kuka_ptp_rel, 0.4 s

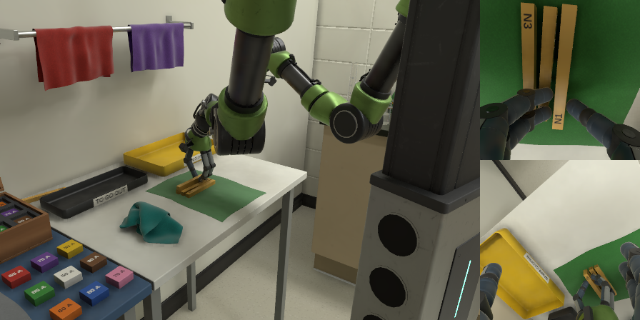R joints -5 16 104 -9 -72 -163, 642 -185 202, 16 6 -98, -97 20 -15, 126, tips 0 -75 146, 12 74 147, -12 74 147. L joints -26 25 64 -30 -61 -128, 629 7 31, 0 0 -100, 95 30 0, 15, tips 0 16 145, 12 -16 146, -12 -16 147. Torso joints 732. Base. Camera -380 614 549, 74 -56 -37, -60 -80 2

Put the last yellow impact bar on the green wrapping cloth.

L: GRIP(26.8)
L: SET_thumb({thumb_x 0.0, thumb_y 5.5, thumb_z 0.1})
L: SET_index({index_x 0.0, index_y -4.0, index_z -0.1})
L: SET_middle({middle_x 0.0, middle_y -4.0, middle_z 0.0})
